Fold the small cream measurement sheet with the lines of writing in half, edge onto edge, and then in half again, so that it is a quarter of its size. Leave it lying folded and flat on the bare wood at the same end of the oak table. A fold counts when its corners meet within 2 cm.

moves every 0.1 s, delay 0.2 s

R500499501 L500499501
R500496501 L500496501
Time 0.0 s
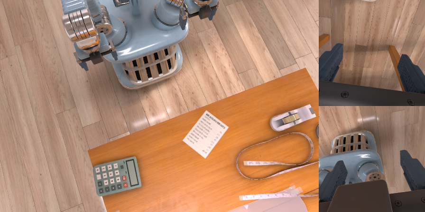C577 R448709338500600500407500463094e424686405 L530708377500600500593500537094e543689445

R500489501e501491499 L500489501e500491499
R499480501e501482500 L499480501e500482499
R499473501e501476499 L499473501e500476499
R500472501e502477498 L500472501e499476498
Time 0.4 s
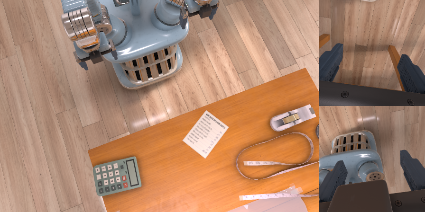C577 R448706338500600500407500463094e425686404 L530706377500600500593500537094e543688445

R500475501e501477499 L500475500e499477499
R500482501e497478502 L500482501e501478502
Re497486502 L499491501e501486503
L500497501
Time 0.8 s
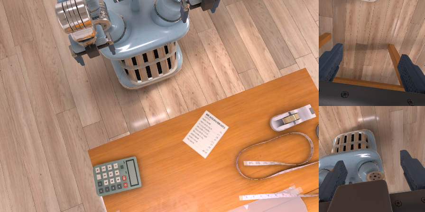C577 R448696338500600500407500463094e425677404 L530696377500600500593500536094e542679444

hold
hold
hold
hold
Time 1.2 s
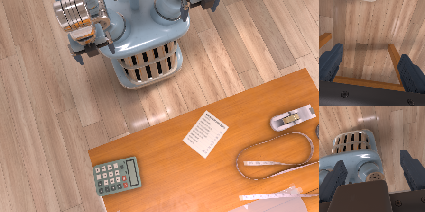C577 R448695338500600500407500463094e424673405 L530695377500600500593500537094e543675445

R499500500500500501500
R498503498500501503500
R496507496500502506500e503501497
R494511494500502508500e502501495
R492514492500502511500e502501494
R490517490500503514500e505501493
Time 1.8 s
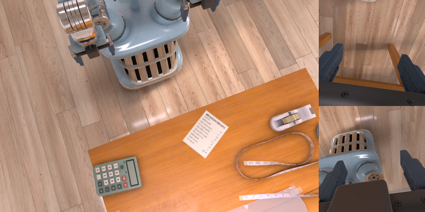C577 R447697337496600500407497464094e425673404 L530695377500600500593500537094e543676445

R489520488500503517500e507501491
R487522486499502519500e507502490
R485523484498500522500e507503488
R483523482497499524500e506503487
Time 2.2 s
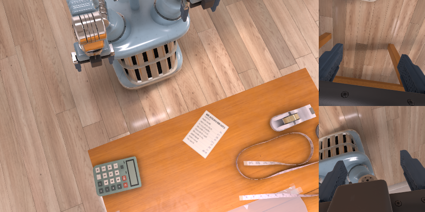C577 R444704333479598501407480468094e427673401 L530695377500600500593500537094e543675445

R483522479496497525500e506504485
R484521476495495525500e506504484
R487520474494492525500e505505483
R490518471493489525500e503505482
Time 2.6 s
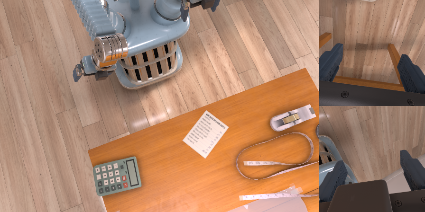C577 R438713325450586497419451468094e429675396 L530695377500600500593500537094e543675445

R494517468492486525500e501506480
R500516466491482523500e499507480
R506515465490479521500e497507480
R514514465490476519500e496508480
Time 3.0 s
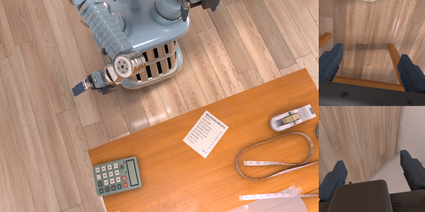C577 R434721314425564482444425465094e431677389 L530695377500600500593500537094e543676445

R521513466489474516500e494508480
R529513468489472513500e492509481
R536512472490471509500e490508482
R542510477490470507500e489508483
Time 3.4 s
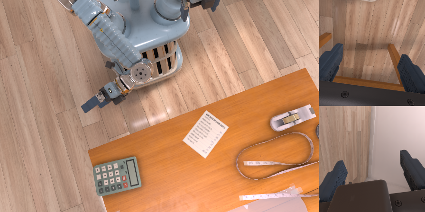C577 R439728300422539451477409465094e430680381 L530695377500600500593500537094e543676445

R546508483490469504500e487508484
R548506490490470502500e485508486
R549503496491471500500e485508488
R548500502491472498500e485507489
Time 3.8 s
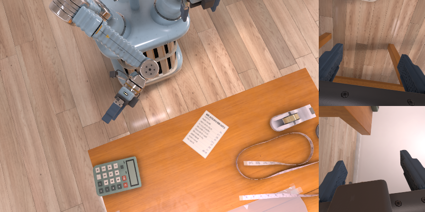C577 R454732291444522420500404473094e426683375 L530695377500600500593500537094e543676445

R545496507492473497500e484506491
R542494511492475496500e485506492
R538493513493478496500e487506494
R533492515494481496500e488506495
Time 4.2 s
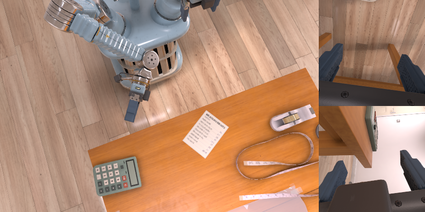C577 R473733291478512403506401486094e420686370 L530695377500600500593500537094e543675445

R528490515494483496500e489504496
R522491514495486497500e491503497
R516492512496489498500e493503498
R511494509498493498500e495503499
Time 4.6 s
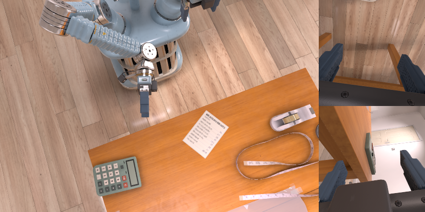C577 R486731296505504400503400496094e415688368 L530695377500600500593500537094e543676445

R506496506499496499500e497502499
R503497503
R500498501499499500500
hold
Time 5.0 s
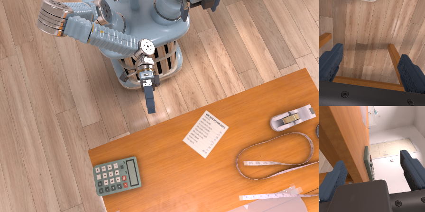C577 R491729300516501401500400499094e413688368 L530695377500600500593500537094e543676445

hold
hold
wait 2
R500497501
hold
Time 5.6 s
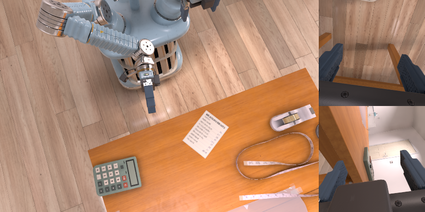C577 R491729300517500401500400500094e413688368 L530695377500600500593500537094e542676445

hold
hold
L503502490497506499500
L507505479494512497500
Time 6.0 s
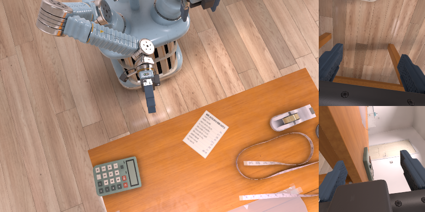C577 R492728300517500401500400500094e413688368 L530695377500600500593500537094e543676445

L510509467491518496500
L511510461489521495500
L512511454488524494500
L513511449487527492500
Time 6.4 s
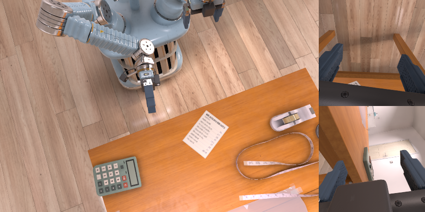C577 R492728300517500401500400500094e413688368 L533698368503600492598499520094e542676443

L512511445486530490500
L511511442485531489500
L510511440484532488500
L509510439483533487500
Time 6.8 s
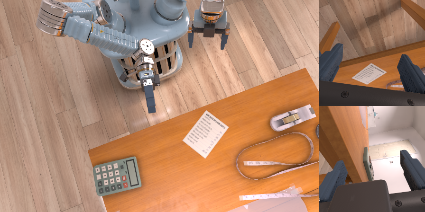C577 R492728300517500401500400500094e413688368 L538703348507596474598488485094e543677437

L507510439482533485500
L505509441482532483500
L503508444482531482500
L502508446482530482500
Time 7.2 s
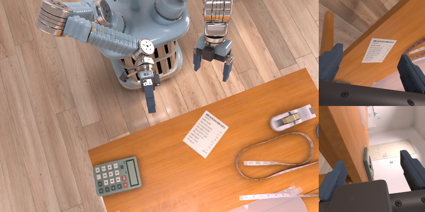C577 R492728300517500401500400500094e413688368 L542707324508587451579465450094e544679430

L501508450483528482500
L501508454483526482500
L499508460484523483500
L500508464484521484500
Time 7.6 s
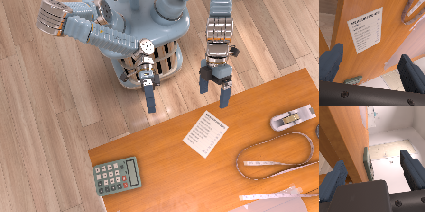C577 R492728300517500401500400500094e413688368 L543711304504573431544437436094e546682424

L499507469485518485500
L500507473487515486500
L500506479489512489500
L500505484491510491500
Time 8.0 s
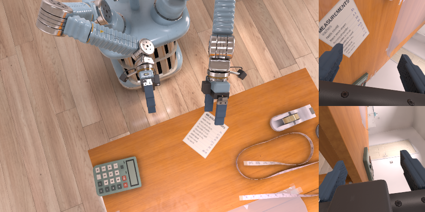C577 R492728300517500401500400500094e413688368 L543715290498558418512419442094e550686418

L500502491
hold
L500498501499500500500
hold
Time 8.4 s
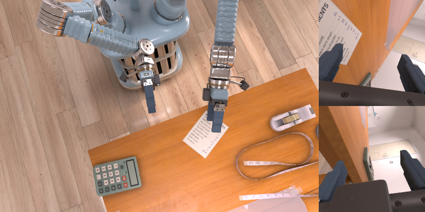C577 R492728300517500401500400500094e413688368 L544717284494550414497414450094e552688415

L500498501
L499503500
L499511500
L499519500
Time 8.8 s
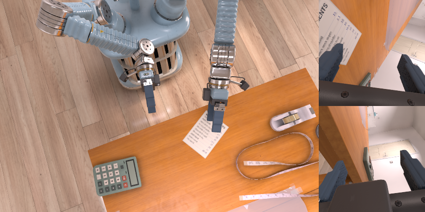C577 R492728300517500401500400500094e413688368 L544717284494550413497413450094e553688415

L499521500
L499519500
L500514501
L499509501
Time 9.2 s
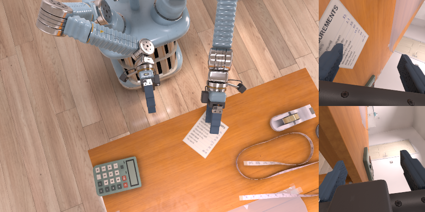C577 R492728300517500401500400500094e413688368 L543724284494550413497413450094e553689414

L499504501
L498503501500501500500
L495501501501503500500
L490502501501507500500
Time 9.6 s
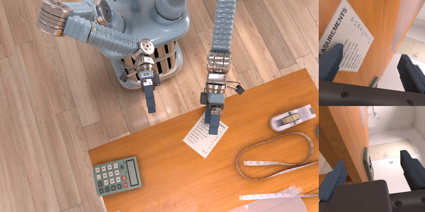C577 R492728300517500401500400500094e413688368 L543728284494550413497413451093e552689414

L485502501501512500500
L479502501500516500500
L475502501500519500500
L471502502500521501500
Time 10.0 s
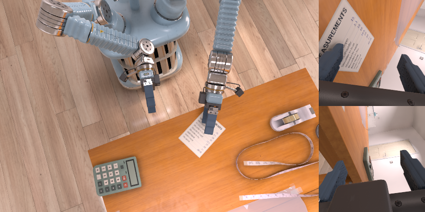C577 R492728300517500401500400500094e413688368 L539728284485550415491413451093e556691414

L470502503501523501500
L470501503500524501500
L471501503500523501500
R499499501500500500497 L474501503500521501500
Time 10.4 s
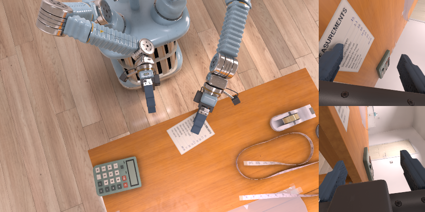C577 R492728300517500401500400500094e413688368 L529728284463550422478414455093e565699410

L476501504500519500500
R499501500500500500493 L480501503500516500500
R500503500 L485501503500512501500
R500506499500500500491 L491499502500507501500
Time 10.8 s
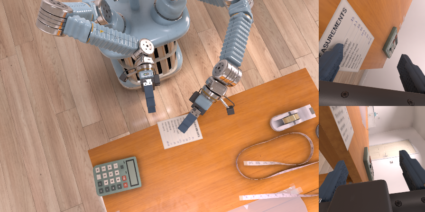C577 R491728300517500401500400500085e413688368 L520728285444550435467414462093e569709402

R500506499 L495495501
R500507499500500500489 L499492499
R500508500 L504492496
R500509500500500500488 L511494492500499500500
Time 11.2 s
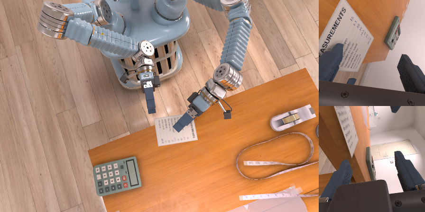C577 R492731300517500401500400500069e413689366 L517727285438550440464413465094e568713398

R500510499 L515497487500497500500
R500509498500500500490 L516497487
R500509499 L514498488500498500500
R501508499500500500492 L511499492
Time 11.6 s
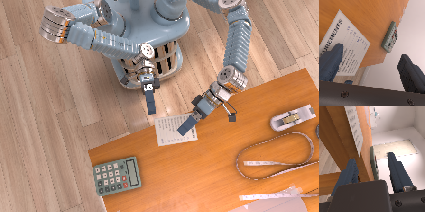C577 R492735299517500401500400500046e414691363 L521726282439550438465413464094e567714396

R500507500 L506502495
R500506499500500500495 L503505498
R500505500 L501506500500501500500
R500503500 L501505501
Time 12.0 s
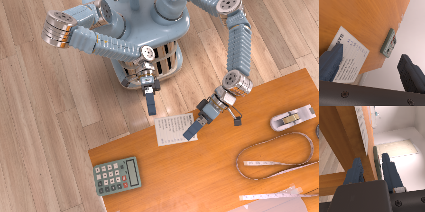C577 R492739298517500401500400500030e416693361 L525727278440550438465414464094e565716393

hold
hold
hold
R501498496
R502498491500500500497
